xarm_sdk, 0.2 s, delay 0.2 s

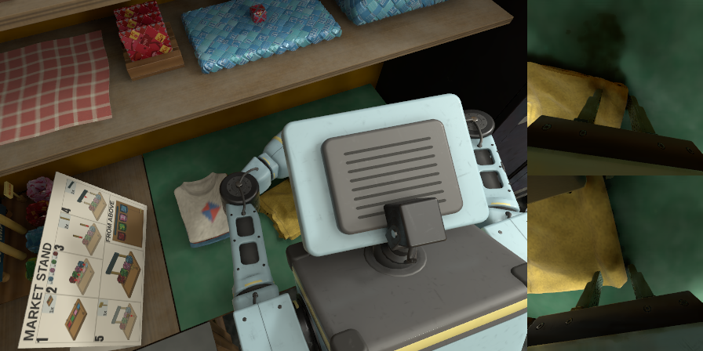R 407 -66 22, -4 15 -99, 27 -95 -15, 45. L 533 -25 23, -5 15 -99, 26 -95 -16, 45. Base. Camera 19 250 980, 50 -13 -86, -31 -95 -4
right.set_servo_cartesian([407.2, -66.2, 22.1, -171.2, -0.2, 15.7])
right.set_gripper_position(345)
left.set_servo_cartesian([532.8, -25.1, 23.0, -171.0, 0.2, 15.5])
left.set_gripper_position(346)
base.move(0.0, 0.0, 0.0)

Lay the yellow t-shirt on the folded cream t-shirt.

right.set_servo_cartesian([407.1, -66.2, 19.1, -171.2, -0.3, 15.8])
left.set_servo_cartesian([532.8, -25.1, 19.5, -171.1, 0.2, 15.5])
base.move(0.1, 0.1, 0.0)
